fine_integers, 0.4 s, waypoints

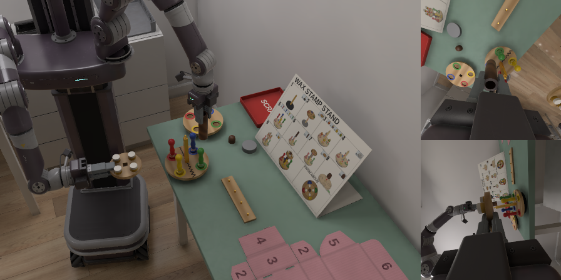R 450 164 168, -13 99 0, -1 0 -100, 11. L 317 472 237, -1 -1 -100, 63 -77 0, 29. Base. Camera 1444 370 1279, -70 8 -71, 11 99 0
44954,16425,16783,-15715,-971,1057,1090,31667,47212,23747,29529,10575,-184,2870,0,0,0

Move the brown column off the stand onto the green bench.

44920,16384,16819,-15711,-1026,1116,0,30616,54387,15239,29566,10625,22,0,-26,0,0
